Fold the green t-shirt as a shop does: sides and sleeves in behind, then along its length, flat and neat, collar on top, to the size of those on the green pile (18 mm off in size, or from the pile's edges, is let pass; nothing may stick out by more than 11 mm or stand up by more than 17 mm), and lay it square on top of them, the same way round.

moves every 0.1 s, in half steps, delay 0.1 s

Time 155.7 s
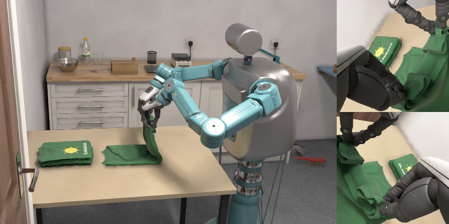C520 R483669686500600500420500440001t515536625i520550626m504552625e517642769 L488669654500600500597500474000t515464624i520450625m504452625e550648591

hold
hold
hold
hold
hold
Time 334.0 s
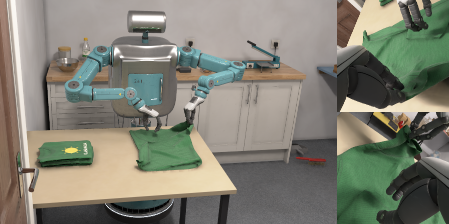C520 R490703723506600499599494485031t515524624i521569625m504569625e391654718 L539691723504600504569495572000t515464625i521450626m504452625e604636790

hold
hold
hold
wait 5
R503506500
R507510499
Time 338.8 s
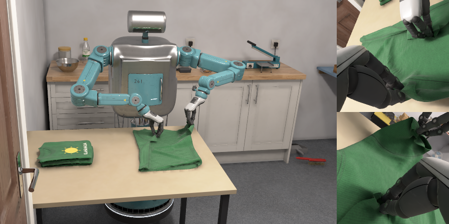C520 R495710723506600499599494485000t516537626i521551626m504548626e396659719 L539691724504600504569495572000t514464625i521450626m504452625e605636790

R504480499
R506480500
R507484499499502499500
R510490499499504499500
R511496500500508500500
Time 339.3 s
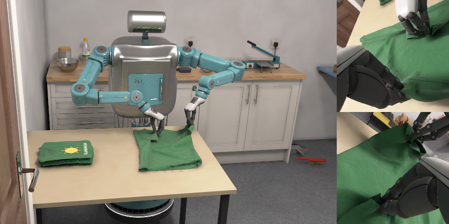C520 R497706723506600499598493484000t516537626i521551626m504548626e398657718 L539691724504600504569495572000t514464625i521450626m504452625e605636790

R514498501500508500500
R516498499500508500500
R518498499500508500500
R520500501500508500500
R518502499500506500500
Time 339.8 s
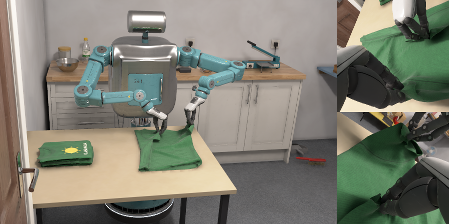C520 R501705723506600499597494477000t516537626i521551626m504548626e402660718 L539691724504600504569495572000t514464625i521450626m504452625e605636790

R518506499
R518510499
R517512501
R513510499
R507506499
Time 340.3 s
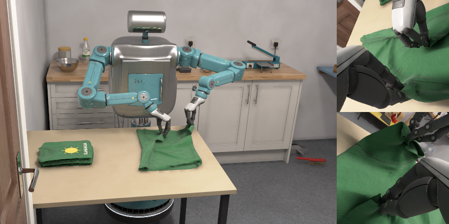C520 R505708722506600499597494476000t516537626i521551626m504548626e407661719 L539691724504600504569495572000t514464625i521450626m504452625e605636790

R503502500
hold
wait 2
R501502499
R503504497
R504506496
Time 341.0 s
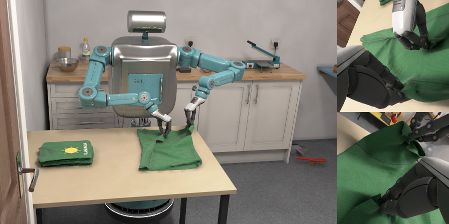C520 R506708722506600498597494476000t516537626i521551626m504548626e407662719 L539691724504600504569495572000t514464625i521450626m504452625e605636790

R503506494
hold
hold
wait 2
R504500499500500497500t500512496i499495498m500498498 L503502500t502482494i499512495m501504498
R506500497497500494500t500502498i500504500m500507499 L506504500t503476491i498516493m501506497
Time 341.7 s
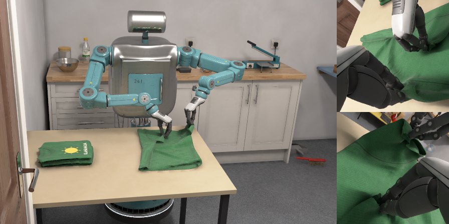C520 R507709721507600499597493476000t515537626i521550626m504548626e408662719 L539691724504600504569495572000t515464625i521450625m504452625e605636790

R506500497498498491500t500491499i500515501m500514500 L510506502
R507498499498498491500t500488499i500516500m500516500 L510506502t502475490
R507498499498498491500t500488499i500517500m500514500 L507504502i495513494
R508498500499498493500i500509499m500509500 L507504502
R508498500499498493500 L507504502
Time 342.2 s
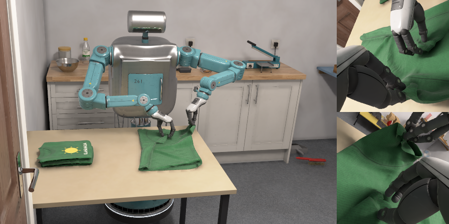C520 R509709721514599497596486477028t515525624i521569626m504568625e406663720 L541692724504600504569495572000t514464625i522452625m504454624e605635792

R508498500498498491500t500499500 L507504502
R507498502498496489500 L507504502i498514494
R507498505498496489500 L506504500
R507498505499496490500 L504504502
R505498506499496490500
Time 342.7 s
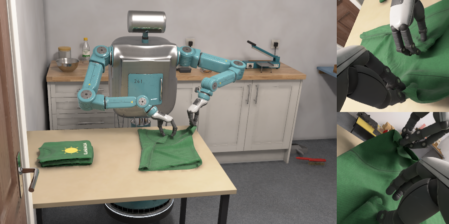C520 R511708722523597495595477481031t515524624i521569625m504569626e405665721 L543693724504600504569495572000t515464625i524453625m504453625e605635793

R505498506498496489500e491502502 L501500501
R508498509498494489500e494502503
R512500508
R512504508
R512502508
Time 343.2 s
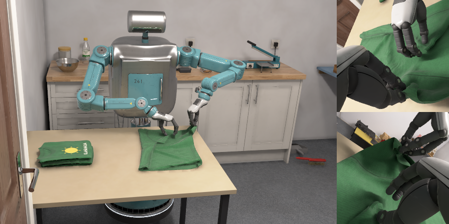C520 R514708723529596495594470484031t515524624i521569625m504569626e405666722 L543693724504600504569495572000t515464625i524453625m504453625e605635793

R512504508
R511504506
R508506503
R504506502
hold
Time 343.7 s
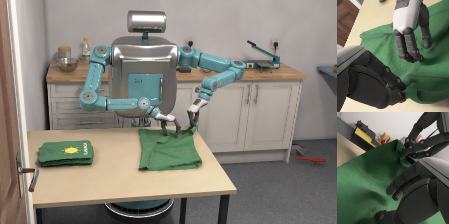C520 R516709725529596495594470484031t515524624i521569625m504569626e407668723 L543693724504600504569495572000t515464625i524453625m504453625e605635793

R501502501t500501500
hold
R500496500
R497488500
R496480498
R494474497
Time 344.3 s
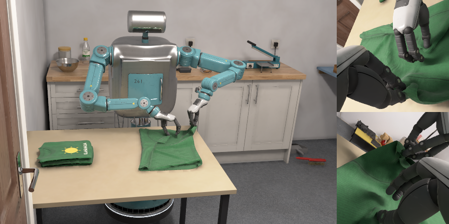C520 R516707725529596495594470484030t515525624i521569625m504569626e407667722 L543693724504600504569495572000t515464625i524453625m504453625e605635793

R492470497
R487470495500502500500
R483470494500506503500
R478472493501510504500
R465472492503512506500
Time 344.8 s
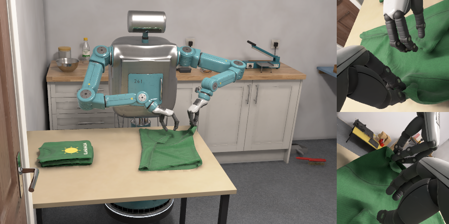C520 R512699723528596494594472480030t515525624i521569625m504569626e404664721 L543693724504600504569495572000t515464625i524453625m504453625e605635793

R452472490501514507500
R441470486501514507500 L500500500
R434470485501514507500
R427470483502514509500e441466498
R427472483504514507500e441464501
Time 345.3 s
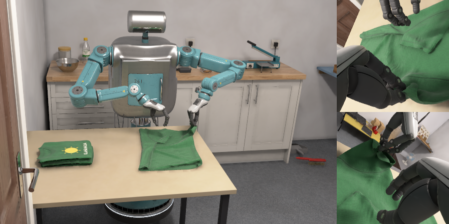C520 R496692720521598493592478468030t515525624i521569625m504569626e392659721 L543693724504600504569495572000t515464625i524453625m504453625e605635793

R454482488501508504500
R482494495
hold
hold
L500500500
R495500494500502500500 L497496500
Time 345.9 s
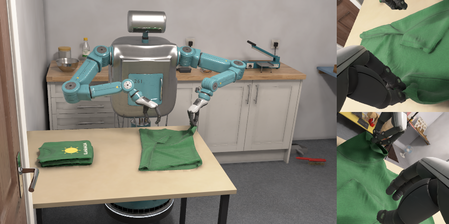C520 R490690718519598492591480465030t515525624i521569625m504569626e387656721 L543693724504600504569495572000t515464625i524453625m504453625e605635793

R486498485501504501500 L492488500
R477496478501504501500 L485480498
R470494473501506501500 L479478498
R466494469501506501500 L477476496
R464494467501506501500 L476476498
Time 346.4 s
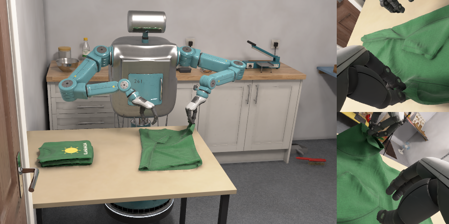C520 R484688713517598493590481461030t515525624i521569625m504569626e381653722 L539689724504600504569495572000t515464625i524453625m504453625e605635791

R463496463501508501500 L473476498
R463496460500508503500 L470478497
R465496459500508503500 L466482496
R465496456501510501500 L465488497
R469498455501510501500 L462492497
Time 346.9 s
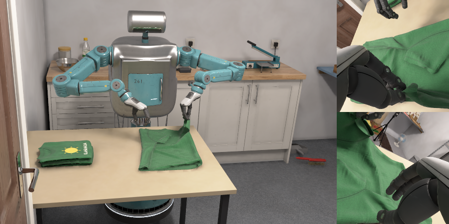C520 R474687703515599492587483454030t515525624i521569625m504569626e373648725 L531684723504600504569495572000t515464625i524453625m504453625e603636784

R475498455501510501500 L458494496
R482498454500510503500 L454496494
R492498453500510503500 L449498492e479506454
R500500453501510501500 L449498492
R506502454501510501500 L451498494
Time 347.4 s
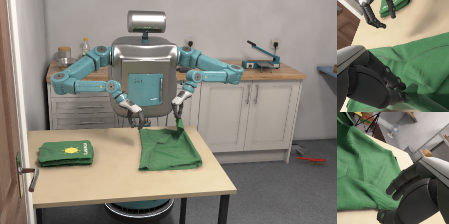C520 R471687691513599492583485446030t515525624i521569625m504569626e373646724 L519683722504600504569495572000t515464625i524453625m504453625e597638773

R510502452500510500500e523496484 L452500495499500501500
R513502452499510501500 L456504497496502504500
R513504450499512501500 L461508496497504506500
R513508450500512500500 L463512496497506506500
R512508448500510500500 L465518497496506504500
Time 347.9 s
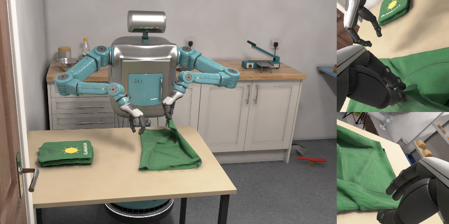C520 R473688678511599491577486438030t515525624i521569625m504569626e380646720 L508684721501600502571498571000t515464625i524453625m504453625e592642765

R511510447500510500500 L466522496494506505500
R513510447500510500500 L468524497494506505500
R513512447500510500500 L469526496496504504500
R513512447500510500500 L470526497496504504500
R512514448499510501500 L470526497496504504500
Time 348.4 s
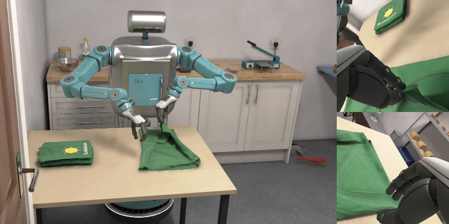C520 R476691664510599491572487432030t515525624i521569625m504569626e389648716 L499690720497600497574504567000t515464625i524453625m504453625e587648763

R513514450499510501500 L470526497496504504500
R512514451500510500500 L473526498
R512514451500510500500e537496487 L476528498
R510514452500508500500 L477530496
R510514455500508500500 L477528496
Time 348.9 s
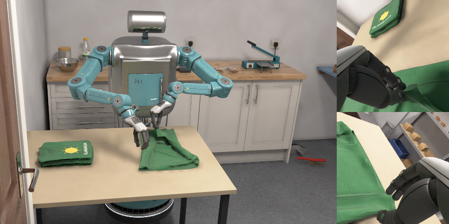C520 R479695651509599491566487426030t515525624i521569625m504569626e398647713 L492697719495600496575506566000t515464625i524453625m504453625e582654761

R510514458500508500500 L479528498
R510514461499506501500 L480528499
R510514464499506501500 L483528499e486512494
R508512465500506500500 L486528499
R508510468500506500500 L487524498
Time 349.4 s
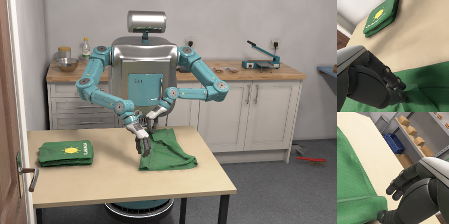C520 R482699641508599491561488422030t515525624i521569625m504569626e409648712 L488705719495600496575506566000t515464625i524453625m504453625e578658759

R507508478 L489518500
R502504490
hold
hold
hold
L503504500
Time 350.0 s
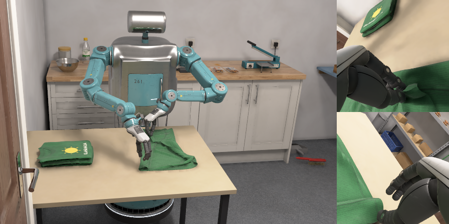C520 R482699638508599491560488421030t515525624i521569625m504569626e412647711 L486707719495600496575507566000t515464625i524453625m504453625e576659759

L503506500
L503508500
L503508500
hold
hold
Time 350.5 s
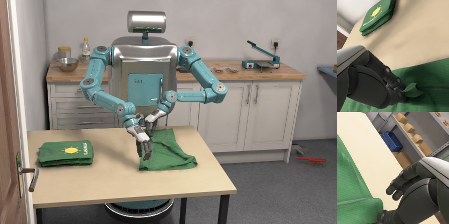C520 R482699638508599490560488421030t515525624i521569625m504569626e412647711 L487708719495600496575506566000t515464625i524453625m504453625e577660760

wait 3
L497500497499502501500t502478492i495510496m500502498
L496500496497504506500t501492496i497500499m500492500
L495498494495504507500t501507499i499485501m500485501
L496498496494502505500t502513499i500481500m500483501
L496498496494502505500t502515501i499480500m500485501
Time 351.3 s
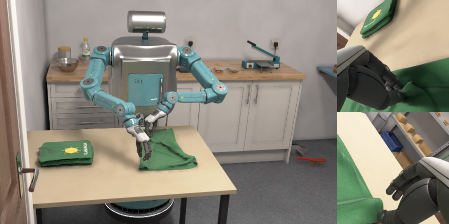C520 R482699638508599490560488421030t515525624i521569625m504569626e412647711 L486708718492599493576510564006t514465624i522444625m504443625e577660761

L494498497495504507500t500508500i499490499
L494498497495504507500i500497500
L493498498494504508500
L492498500493506507500
L492498500494508508500
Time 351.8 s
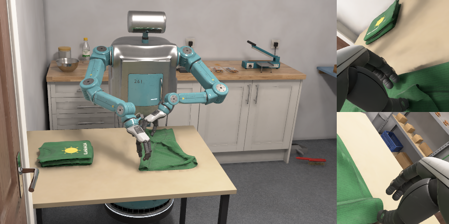C520 R482699638508599490560488421030t515525624i521569625m504569626e412647711 L484708717485598489577518561030t515476624i521430625m504431626e578662762

L491498502494508508500
L491498502493510510500
L490498504493510510500
L490498504494508508500
L487500504497506506500
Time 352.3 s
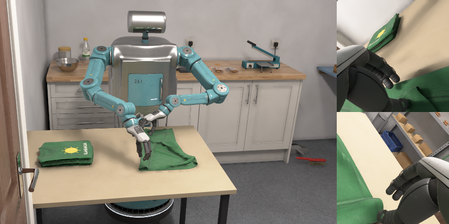C520 R482699638508599490560488421030t515525624i521569625m504569626e412647711 L481707717477596484580528553030t515476624i521430625m504431626e579662764

L484502501
L484504501
L484504501
L489504500
L492506500
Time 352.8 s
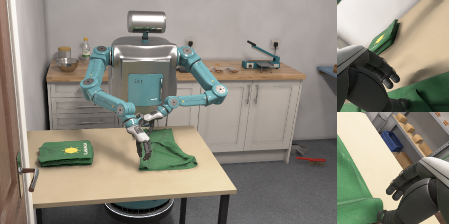C520 R482699638508599490560488421030t515525624i521569625m504569626e412647711 L478707718475596484581530551030t515476624i521430625m504431626e577664763

L494506500t501500501
L496506501
hold
L500502500
L501498499t501500500
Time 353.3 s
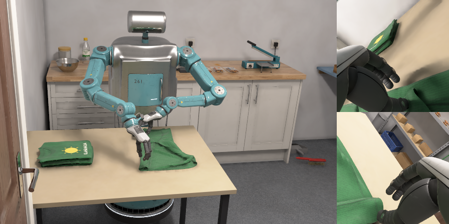C520 R482699638508599490560488421030t515525624i521569625m504569626e412647711 L477708718475596484581530551030t515475625i521430625m504431626e576664763

L503492500
L504484499
L509476498
L510466496
L510464496
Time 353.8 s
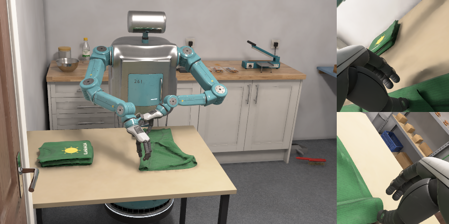C520 R482699638508599490560488421030t515525624i521569625m504569626e412647711 L478704717475596484581530551030t515475625i521430625m504431626e578662762

L507476496
hold
hold
hold
L512494495500496500500
L525486488501492499500
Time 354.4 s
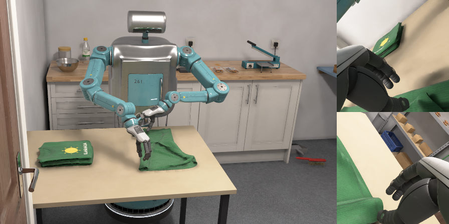C520 R482699638508599490560488421030t515525624i521569625m504569626e412647711 L479700717475596484580530551030t515475625i521430625m504431626e579660762

L535482484503490497500
L538480482503488497500
L541478476503488497500
L543480473503486497500
L548480469503486497500e521470505
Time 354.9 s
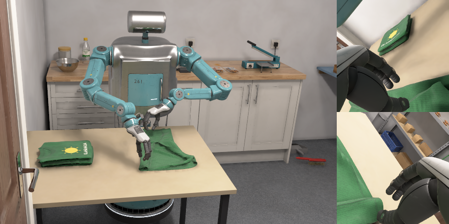C520 R482699638508599490560488421030t515525624i521569625m504569626e412647711 L489695712479596484576527560030t515475625i521430625m504431626e584655764

L549480468503484497500
L551480464502484496500
L554484461503482494500
L554486455504482496500
L554490453503482497500
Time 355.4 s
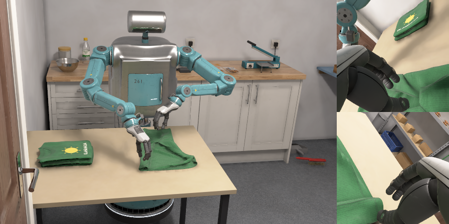C520 R482699638508599490560488421030t515525624i521569625m504569626e412647711 L502691702484597484567523571030t515475625i521430625m504431626e589648765

L554494450503482497500
L553498448503482497500
L552500444503484497500
L552502441503486497500
L550504440501486499500e496486487
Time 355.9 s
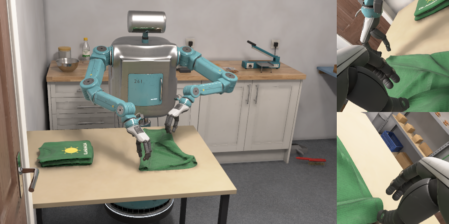C520 R482699638508599490560488421030t515525624i521569625m504569626e412647711 L516690689489598485556519581030t515475625i521430625m504431626e589645764

L550506440501486499500
L548508440500486497500
L545512439501486499500
L542512439501488499500
L542512439501488499500
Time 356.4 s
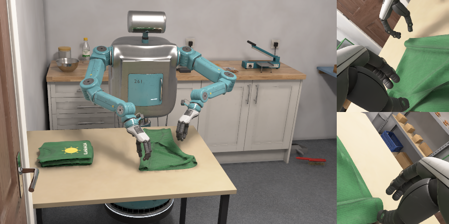C520 R482699638508599490560488421030t515525624i521569625m504569626e412647711 L528692673492599486545517588030t515475625i521430625m504431626e585644759

L538514443500490497500
L535516446499490499500
L530516450500490500500
L527518453501490499500
L523516457501492499500
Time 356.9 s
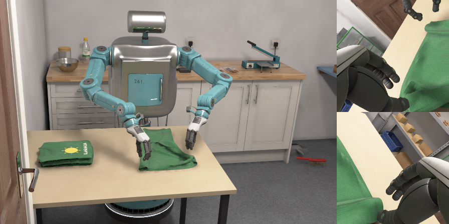C520 R482699638507599490560488421030t515525624i521569625m504569626e412647711 L537696658493599486537515591030t515475625i521430625m504431626e578645752

L520514463499494499500
L512508478499496499500
hold
hold
hold
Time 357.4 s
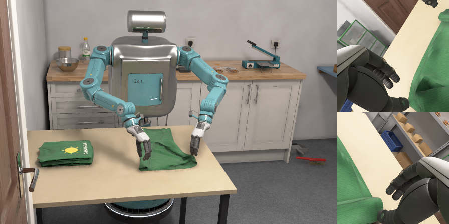C520 R482699638508599490560488421030t515525624i521569625m504569626e412647711 L541698652495599486534515593030t515475625i521430625m504431626e574645749

R510510493494500497500 L500500503500502500500
R518518487490500493500 L500500506500504497500
R519522485488500490500 L497502508499504496500
R515520486485500490500 L495502510500504494500
R512520492485500490500 L497502511500504494500e508492503
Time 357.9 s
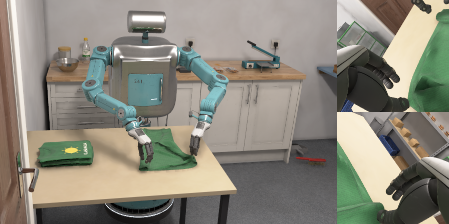C520 R486703635513598484559479422030t515525624i521569625m504569626e415651713 L540698653497599486536515592030t515475625i521430625m504431626e575645750

R509516495488500490500 L497502511500506494500
R504516499 L498502513500506494500
R501514499497500497500 L497504514500506494500
R500516500 L497504514500508494500
R500514500 L495506513500508494500
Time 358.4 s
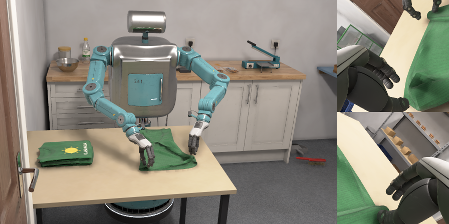C520 R487707634518596477558470424030t515525624i521569625m504569626e415655714 L540699657501599486542513590030t515475625i521430625m504431626e577644751

R500510500 L495506513502508493500
R500506500 L495506513500508492500
R503504500 L497506511500508492500
R506502500 L495508510500508492500
R510500502 L497508508500508492500
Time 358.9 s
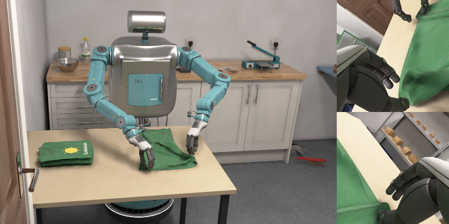C520 R488709634518596477558470424030t515525624i521569625m504569626e416655715 L539701660507599486549509587030t515475625i521430625m504431626e578644752

R513500502 L498506507500508492500
R515500502 L500506506499508493500
R517500503t500499500 L498508504499508493500
R518500505 L497510503500506494500
R520500504 L497508500
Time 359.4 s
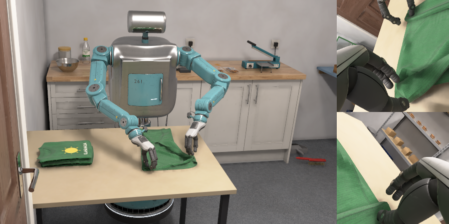C520 R491709635518596477558470424030t515524624i521569625m504569626e420655715 L539703661513598484556506583030t515475625i521430625m504431626e578644752

R520500504 L500510500
R518500502 L500510500
R517500503 L500510500
R517500503t501500501 L500510500
R514500503 L500510500
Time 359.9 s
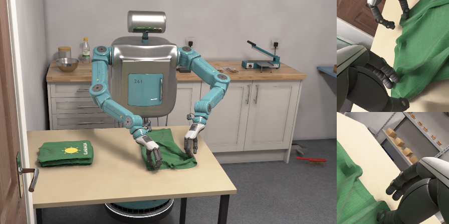C520 R496709635518596477558470424031t515524624i521569625m504569626e424655715 L538705661513598485556505583030t515475625i521430625m504431626e577645752

R514500503 L500510500
R514500503 L500510500
R514500503 L500510500
R514500503 L500508500
R514500503t500500499 L500508500
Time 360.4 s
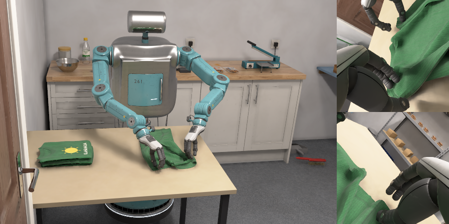C520 R500709636518596477558470424031t515524625i521569625m504569626e427655716 L538708661513598485556505583030t515475625i521430625m504431626e577647752

R514500503 L500508500
R513500502 L500506500
hold
R503500500
hold
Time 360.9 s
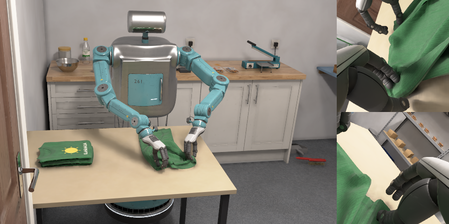C520 R502709637518596477558470424031t515524624i521569625m504569626e429655716 L538709661513598485556505583030t515475625i521430625m504431626e576647752

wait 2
R493502498 Lt500494500i500505500m500505500
R486502497
R482500495 Lt500494500i500506500m500506500
R482500495e482496495 Lt500495500i500506500m500506500
R482500495e482494495 L501502501t499495500i500506500m500506500
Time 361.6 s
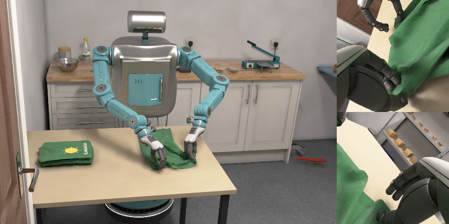C520 R499709636518596477558470424030t515524624i521569625m504569626e426655715 L538709661513598485556505583016t516469625i521437626m504438626e576647752

R482500495 Lt499495500i500506500m500506500
R483500497 Lt500494500i500506500m500506500
R482500498 Lt500494500i500506500m500506500
R482500498 Lt500494500i500507500m500506500
R480502496 Lt500494499i500507499m500506499
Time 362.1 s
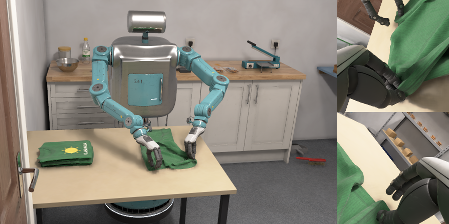C520 R494709635518596477558470424030t515524624i521569625m504569626e422655715 L539709662513598485556505583001t515462625i521445626m504447626e576647752

R482500495 L501500501t500492499i500508498m500507499
R482500495 Lt500493498i500506498m500503498
R479500495 Lt501488496i499508497m501504497
R480500496 Lt501484495i498511496m501506497
R483500497 Lt501483494
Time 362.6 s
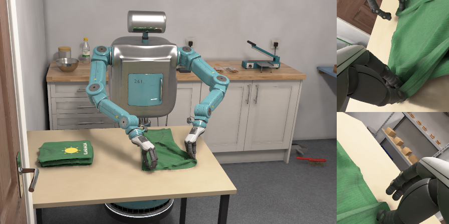C520 R490709634518595477558470424030t515524624i521569625m504569626e418655715 L539709662513598485556505583000t515462626i521448626m504448626e577647752

R483500497
R486500497
R490500498
hold
R497500500
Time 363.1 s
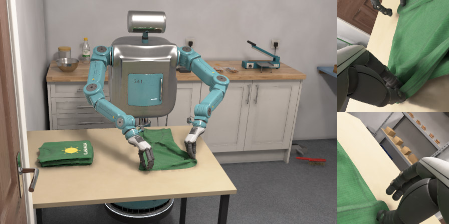C520 R487709634518595477558470424030t515524624i521569625m504569626e415655714 L539709662513598485556505583000t515463626i521448626m504449626e577647752

R499498499
R499496499
R500492500
R499486501
R499482501
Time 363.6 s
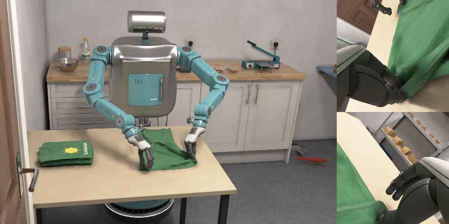C520 R486707634518596477558470424030t515524624i521569625m504569626e414654714 L539709662513598485556505583000t515463626i521448626m504449626e577647752

R501478501
R501476501
R499474501
R499484501
hold
